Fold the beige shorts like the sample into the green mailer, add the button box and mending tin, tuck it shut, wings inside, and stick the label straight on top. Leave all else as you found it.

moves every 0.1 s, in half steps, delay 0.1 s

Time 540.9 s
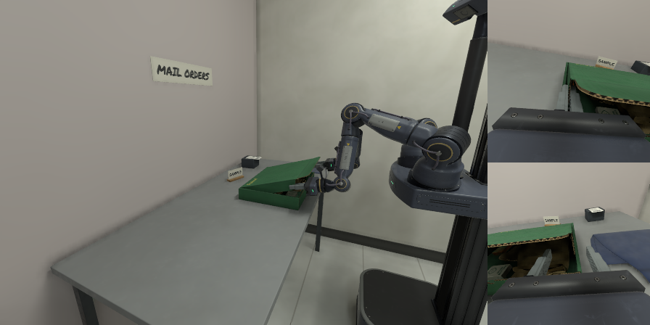C515 R608601591411518541542500591069e640524533 L554603505412520543542493590003e624520505

R518492514529482499500e491548504
R514494515529482499500
R512492516529480499500
R511494514531480499500
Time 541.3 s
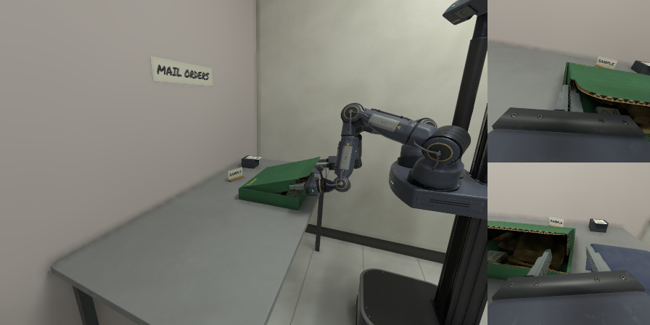C515 R611600595406511531528480594069e638534534 L554603505412520543542493590003e624520505

R511496510531480499500
R508496508528482498500
R506496509529482499500
R506496507529482499500
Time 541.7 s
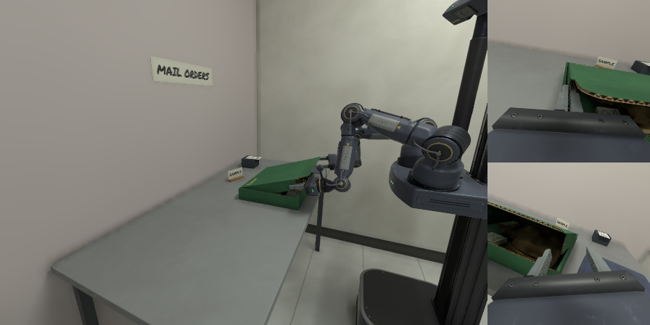C515 R613599597402507519514458590069e638544537 L554603505412520543542493590003e624520505

R506498507529480499500
R504498507529480499500
R504498507529482499500
R503498505530482497500e506530517
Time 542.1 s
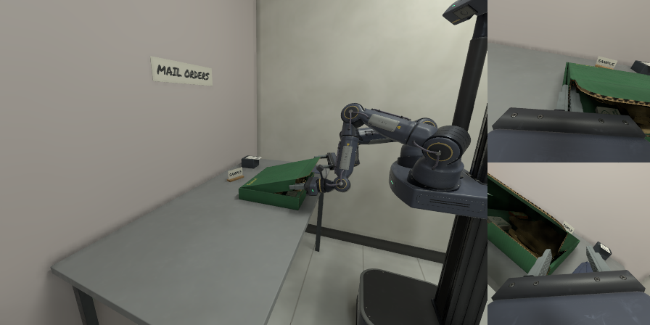C515 R613599599400506505501439579069e639552540 L554603505412520543542493590003e624520505

R503498503530482497500e503512522
R501500506531482499500e503484547
R501500504529482499500e505442575
R498496500529480499500e506446562
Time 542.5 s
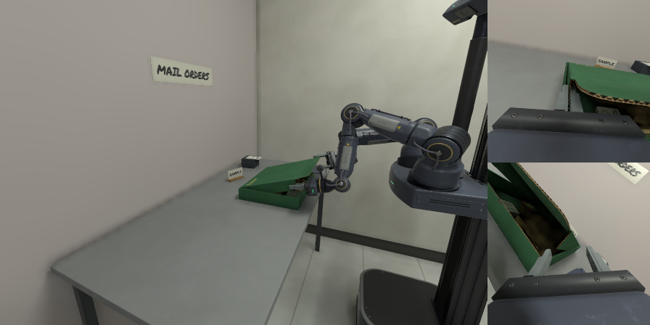C515 R613599600401508493490423563069e640548550 L554603505412520543542493590003e624520505

R498496499529480499500e508472541
R497500497528480498500e506488525
R495500497528482498500e503492514
R494498499530482497500e502496508
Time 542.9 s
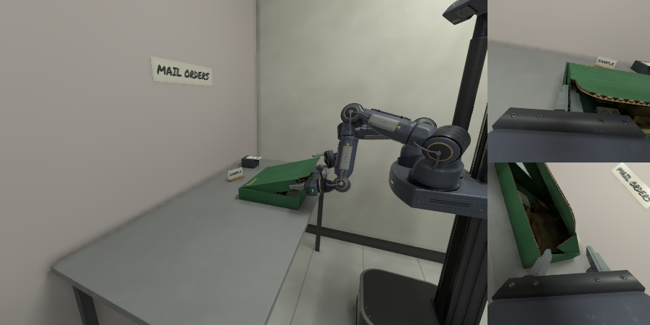C515 R612599599403512480481412543069e641544556 L554603505412519543542494590003e624520505

R494500499530480497500e502494510
R491500498530480497500e502490510
R494500499528482498500e502490508
R496500499520486499500
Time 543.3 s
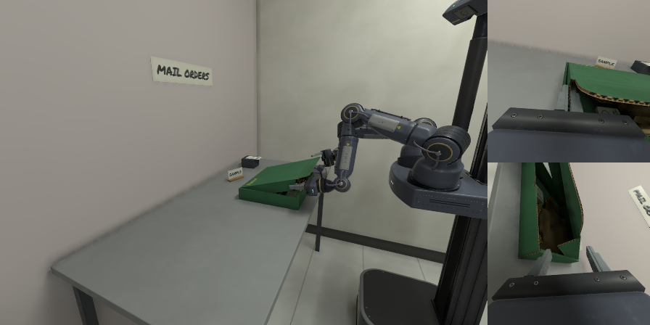C515 R611599599407519470474405519069e641543558 L554603505412519543542494590003e624520505

R496500499515492501500e499496506
R498498499506496501500
hold
hold
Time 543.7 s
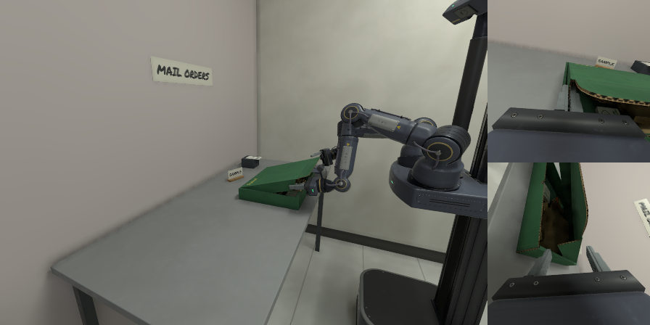C515 R610599600408521467474404511069e642542559 L554603505412519543542494590003e624520505

R501500498
R499500496
R493500496e500494500
R491500496e500490502
R491500496e501488504 Le500498498
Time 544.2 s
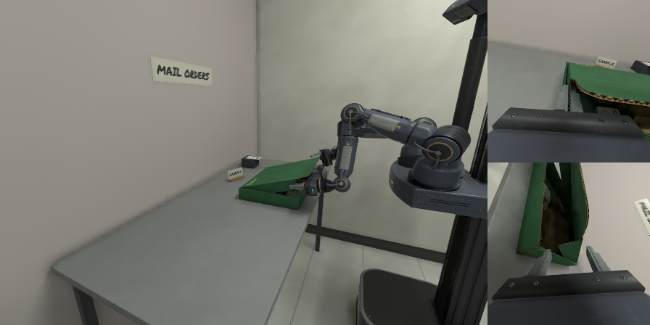C515 R609600599408521467474404511069e642541559 L554603505412519543542494590003e624520505

R491502498e501492504
R491500496e503490503
R491500496e501488506
R491500496e503492503
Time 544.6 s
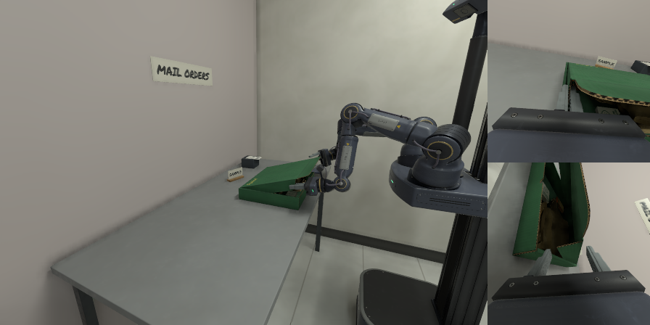C515 R606600599408521467474404512069e642539560 L554604505412519543543494590003e624520505

R491498496e501490504
R493504496e503494503
R489498496e504488507
R491502496498500500500
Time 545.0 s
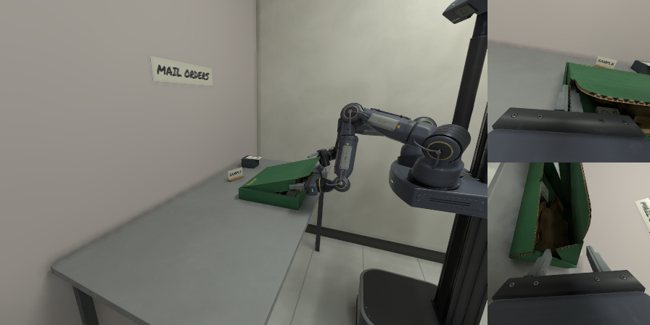C515 R604600598408521467474404511069e642537560 L554603506412520543543494590003e624520505

R491498496
R491502496
R491500496
R491500496
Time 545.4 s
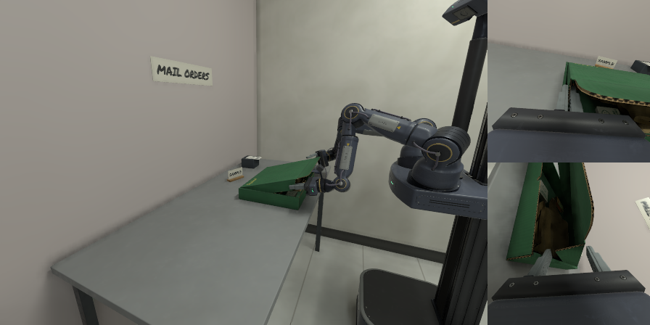C515 R602601597408520467474404512069e642536560 L554603506412520543543494590003e624520505

R491500496
R491500496
R491502496
R491502496
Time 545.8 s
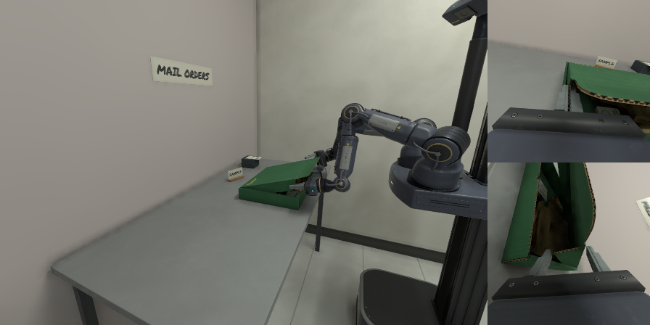C515 R599602597408521467474404512069e642536560 L554604506412520543543494590003e624520505

R491500496
R491500496
R491500496
hold
